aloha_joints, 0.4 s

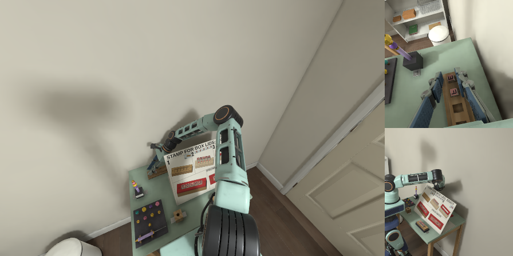R joints -142 -75 -131 94 -12 34 85, 534 163 58, -3 67 -74, 100 4 0, 30. Torso joints 438. Camera -2 101 785, 71 -31 -63, -40 -92 0
[-2.486, -1.307, -2.284, 1.648, -0.215, 0.592, 1.477, 0.22, 0.438]

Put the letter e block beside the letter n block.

[-2.495, -1.338, -2.296, 1.629, -0.223, 0.581, 1.465, 0.22, 0.438]
